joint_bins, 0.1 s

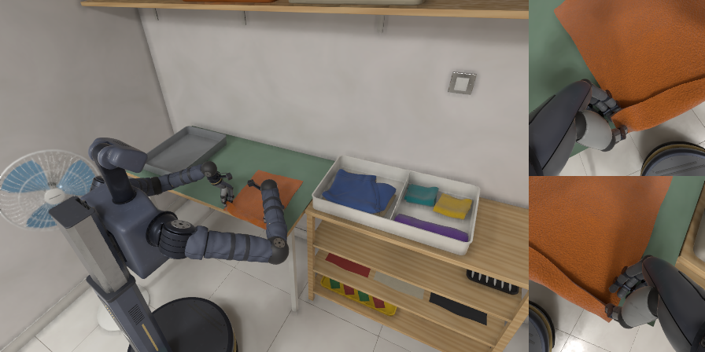R joints 59 45 -62 97 65 -82 43, 533 -196 791, -40 9 -91, 91 11 -40, 17, tips 15 31 124, 22 63 125, 4 63 125, -13 63 122, -28 65 109. L joints 50 21 -55 100 44 -99 68, 504 41 790, -37 -19 -91, -91 -10 39, 12, tips 15 -35 123, 21 -63 125, 4 -62 125, -13 -60 122, -27 -62 110. Torso joints 598. Base. Camera -283 -960 1880, 59 54 -60, 62 -78 -9

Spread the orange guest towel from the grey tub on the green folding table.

125 131 129 134 122 135 131 45 128 128 128 128 128 128 128 128 128 128 128 128 128 128 128 126 130 126 133 121 131 130 0 128 128 128 128 128 128 128 128 128 128 128 128 128 128 128 128 128 128 128
